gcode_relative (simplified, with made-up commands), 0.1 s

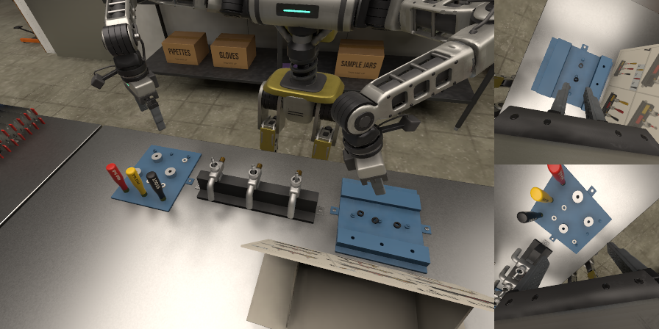R 454 -303 1056, 0 0 -100, -47 -88 0, 110. L 448 299 1010, -13 41 -90, 96 28 -2, 29. Base. Camera 896 223 1498, -60 -33 -73, -40 91 -8

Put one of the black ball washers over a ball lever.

T2 G91 G1 X-0.2 Y7.8 Z-20.9
